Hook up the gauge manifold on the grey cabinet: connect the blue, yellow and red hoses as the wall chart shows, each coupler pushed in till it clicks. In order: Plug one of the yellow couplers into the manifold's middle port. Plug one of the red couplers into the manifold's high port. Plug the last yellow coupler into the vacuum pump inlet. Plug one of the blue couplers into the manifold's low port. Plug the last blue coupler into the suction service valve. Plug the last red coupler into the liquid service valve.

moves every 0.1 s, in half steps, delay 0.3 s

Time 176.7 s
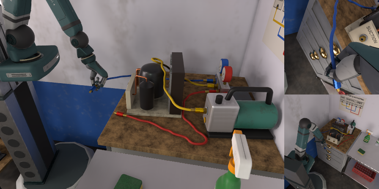C532 R441615454468593481593535512000t515542624i517551625m507545563e387480469

R514498500493464507500
R516506501492464506500
R517508502492464506500
R517508502493464507500
R517508502493464504500
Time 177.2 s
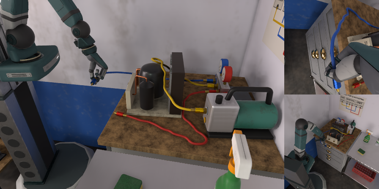C532 R443609452471588464582543537000t515542624i518551625m507545563e384479471

R516508504493464504500
R516508504493464504500
R517506502495464506500
R516508501495464506500
R516508501495462506500
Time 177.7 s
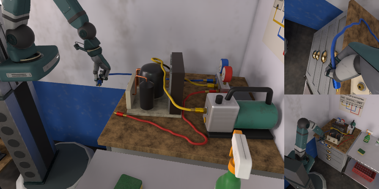C532 R447611452481584450564550558000t515542624i518551625m507545563e390481470

R514508502493462504500
R516506501493462504500
R516506501495464506500
R516508501495464506500
R516508501495464506500
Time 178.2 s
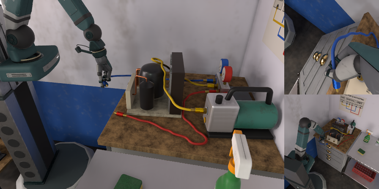C532 R452613452495580441540556573000t515542624i518551625m507545563e394483470

R517508499496464504500
R524506498496470504500
R530504498497478503500
R520502499499488501500
hold
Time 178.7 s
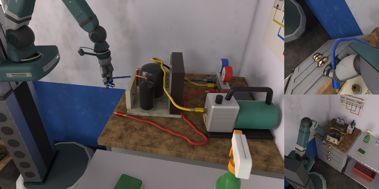C532 R458614451510578438514561578000t515542624i518551625m507545563e399485470

R500500500500498500500
hold
R500500500
hold
R499498501500498500500
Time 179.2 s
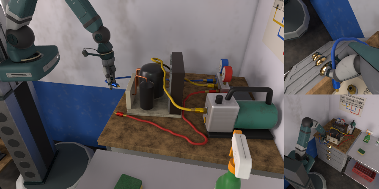C532 R460615451513577438509562578000t515542624i518551625m507545563e401487470

R500500500499486501500
R501500499497474503500
R501500499496468504500
R501500499497464506500
R500500497497464506500
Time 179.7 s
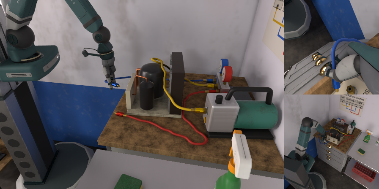C532 R461615451517577438502563578000t515542624i518551625m507545563e401487470

R501500496496464504500
R501500496497464506500
R501500496497464506500
R503500497497464506500
R503500497497466506500
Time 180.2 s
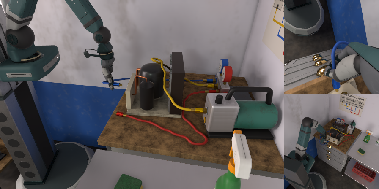C532 R462615450532576443475565572000t515542624i518551625m507545563e401487470

R508500497499470504500
R515500495499478501500
R511500497499488501500
hold
hold
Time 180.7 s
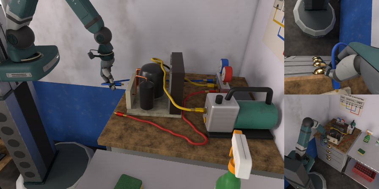C532 R464615450544576452454565561000t515542624i518551625m507545563e403488469

R504500501500506500500
R511500502501512499500
R514500502501510499500
R511500500
R510500498
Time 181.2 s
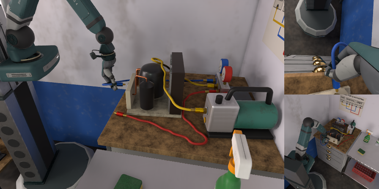C532 R466615450543576451456564562000t515542624i518551625m507545563e404488469

R510498498
R508498500
R507500498
R504500498
hold
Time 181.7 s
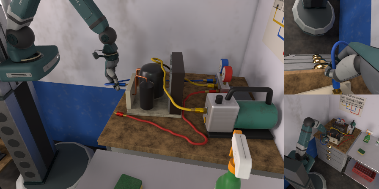C532 R469615450542576451457564563000t515542624i518551625m507545563e405489469

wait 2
R506500500t504527486i505473485
R511500500t504529485i505471483
R514500500
R516500498
R517500497
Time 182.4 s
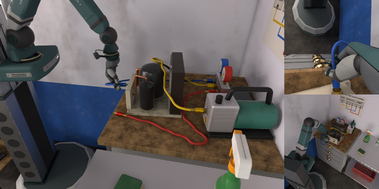C532 R469615449542576451457565563000t515542623i517550625m507545563e406490469

R517500497t504529485
R516500498
hold
hold
Rt503529484
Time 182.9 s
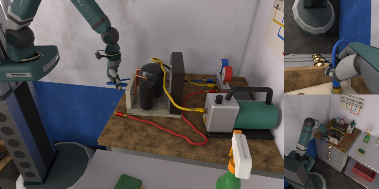C532 R471615449542576451457564563000t516543623i517551625m507545563e407490469

hold
R513498498
R516498498
R517500499
R517500499i506470482
R518500498t502528485
R518500498
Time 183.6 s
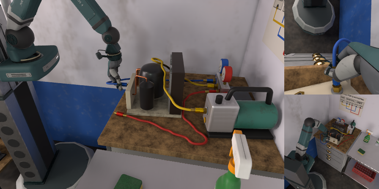C532 R472615449542576451457565563000t518543623i517551625m507545563e407491469

hold
hold
R510500498
hold
hold
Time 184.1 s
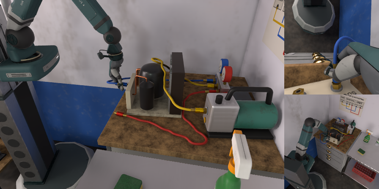C532 R473615449542576451457565563000t518543623i517551625m507545563e408491469

R511500500
R513500498
R516500498
R514500500
R516500498
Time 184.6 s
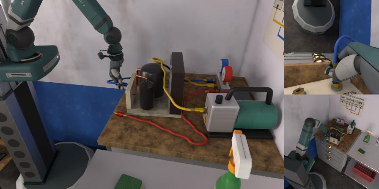C532 R474615449542576451457565563000t517543623i517551625m507545563e409492469

R517500499
hold
R516500498
hold
hold
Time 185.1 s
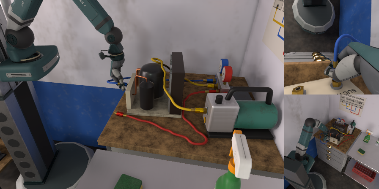C532 R475615449542576451457565563000t518543623i517551625m507545562e409492469

hold
R517500497
hold
R520500497
R520500497
R520500497500500500500
R520500497
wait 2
R520498497
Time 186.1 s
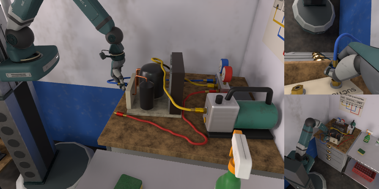C532 R476615449543576451457565563000t518543623i517552625m507545562e409492469

hold
R523498496
hold
R523498496
R524498495
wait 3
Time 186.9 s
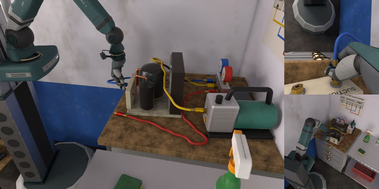C532 R476615449543576451457565563000t518544623i517552625m507546562e410493469

R517498497
R510498498
R504498498
R499498499
R499498499
hold
R500498500
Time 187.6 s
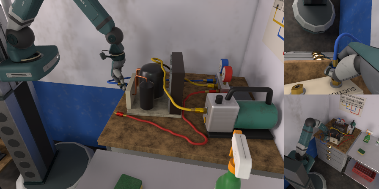C532 R476615449543576451457565563000t517543623i517552625m507545562e409492469

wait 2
R500500500
R501502499
R503502500
R506504500
R508504500
R513502498
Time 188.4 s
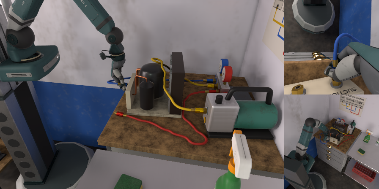C532 R476615449542576451457565563000t517543623i517552625m507545562e409492469

R516502498i506470483
R517502497
hold
hold
R510500498
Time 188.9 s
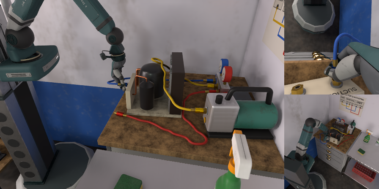C532 R476616449543576451457565563000t518543623i517552625m507545562e410493468

hold
Rt501522489i504476488
R506500500t500508497i501491497
R500500500t500499500i500501500m500500501
R497502500t500497500i500503500m500501500
R492502500t500495500i500504499m500501500
Rt498484500i498514499m500498504
